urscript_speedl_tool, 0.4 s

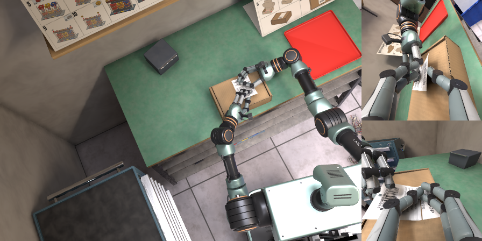R 52 1656 648, -90 33 -27, -28 3 96, 0, tips 0 -4 143, 12 7 146, -12 0 144. L 74 1636 578, 47 32 82, 25 85 -47, 15, tips 0 18 146, 12 -13 147, -12 -14 147. Base. Camera 2571, -12 95 28, 99 13 0

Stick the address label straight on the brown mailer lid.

speedl(in_tool([0.000, 0.000, 0.000, 0.00, 0.00, 0.00]), a=5) # right
rq_move(255) # right
set_thumb([0.000, 0.000, 0.000]) # right
set_index([0.000, -0.003, 0.000]) # right
set_middle([0.000, 0.003, 0.000]) # right
speedl(in_tool([0.005, 0.003, -0.004, 0.00, 0.00, 0.00]), a=5) # left
rq_move(231) # left
set_thumb([0.000, -0.006, 0.000]) # left
set_index([0.000, 0.000, 0.000]) # left
set_middle([0.000, 0.000, 0.000]) # left
set_base([0.000, 0.000, 0.000])
